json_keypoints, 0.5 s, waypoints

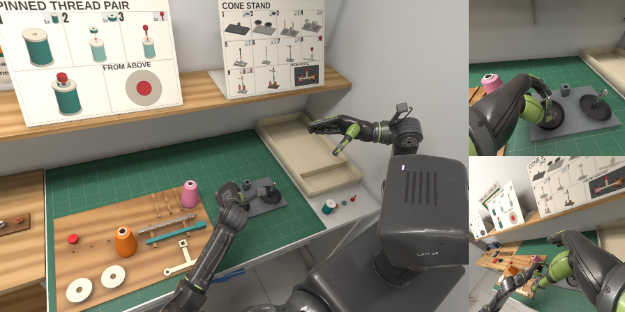R 357 -202 1183, 16 90 -42, 99 -17 0, 96, tips 15 -12 123, 21 106 124, 4 106 125, -13 107 122, -28 104 102. L 464 -33 888, 9 -61 -79, -99 1 -13, 32, tips 15 -24 124, 24 -70 125, 6 -72 125, -10 -41 65, -21 -39 59. Base. Camera 43 415 1681, 53 -48 -70, -56 -81 14
{"right": {"points": [338.6, -309.4, 1232.7, 300.2, -192.1, 1182.5, 414.5, -211.9, 1182.7], "thumb": [15.0, -12.0, 123.1], "index": [21.1, 105.7, 124.2], "middle": [4.0, 106.2, 125.3], "ring": [-12.5, 106.7, 121.6], "little": [-28.1, 104.4, 102.2]}, "left": {"points": [452.3, 39.9, 982.7, 437.9, -32.6, 884.7, 489.3, -33.2, 891.3], "thumb": [15.3, -24.0, 124.2], "index": [23.8, -70.0, 124.8], "middle": [6.2, -71.5, 124.6], "ring": [-9.8, -40.6, 65.2], "little": [-21.4, -39.1, 59.2]}, "base": [0.0, 0.0, 0.000]}

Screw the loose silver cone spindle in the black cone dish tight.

{"right": {"points": [338.7, -309.1, 1232.8, 300.3, -191.9, 1182.4, 414.5, -211.7, 1182.7], "thumb": [14.9, -11.9, 123.1], "index": [21.1, 105.6, 124.3], "middle": [3.9, 106.2, 125.3], "ring": [-12.6, 106.7, 121.6], "little": [-28.2, 104.3, 102.2]}, "left": {"points": [434.6, 58.3, 959.7, 436.2, -39.5, 885.0, 488.5, -25.7, 887.8], "thumb": [15.4, -22.3, 124.8], "index": [23.8, -71.0, 125.8], "middle": [6.2, -71.8, 125.7], "ring": [-9.7, -40.2, 65.6], "little": [-21.8, -39.6, 59.3]}, "base": [-0.1, 0.2, 0.000]}
